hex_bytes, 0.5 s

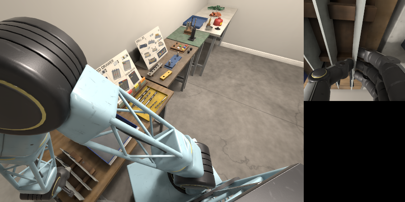R -470 763 99, -37 91 18, -52 -4 -85, 0, tips 0 -11 175, 30 8 177, 0 9 177, -30 9 177. Camera 821, 0 78 63, 100 0 0

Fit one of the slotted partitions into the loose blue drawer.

67361F46E7E980780BFFC80080680C8008008008007E67F180081680A
